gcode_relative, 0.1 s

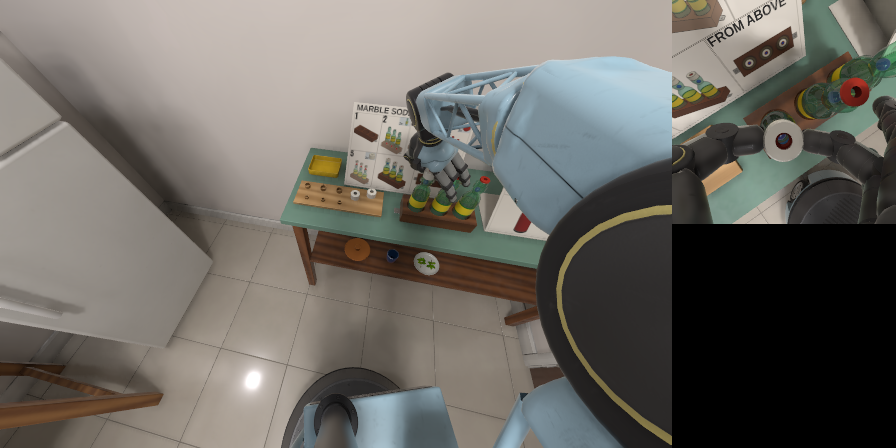R 296 752 194, 38 20 -90, 58 -81 7, 29, tips 0 -28 156, 30 95 176, 0 24 158, -30 95 176. Base. Head 83 55. Camera -52 275 675, 7 56 -82, 99 -12 0

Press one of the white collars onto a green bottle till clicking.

G91 G1 X0.0 Y0.0 Z1.0 A0.0 B0.0 C0.0 S14.4
